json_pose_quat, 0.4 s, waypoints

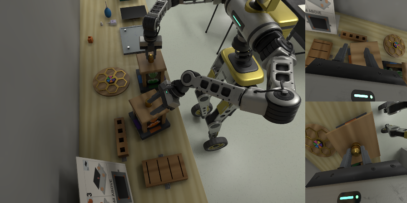R 486 -84 203, 0 0 -100, -99 14 0, 28. L 547 260 257, 71 0 -71, 0 -100 0, 50. Base. Camera 623 685 972, -10 -53 -84, -98 19 -1
{"right": {"position": [0.486, -0.084, 0.203], "rotation": [0.000, 0.655, -0.756, 0.001], "gripper": 0.028}, "left": {"position": [0.547, 0.260, 0.257], "rotation": [0.002, 0.924, 0.000, 0.383], "gripper": 0.050}, "base": [0.000, 0.000, 0.000]}

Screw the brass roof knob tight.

{"right": {"rotation": [0.000, 0.674, -0.739, 0.001], "gripper": 0.025}}
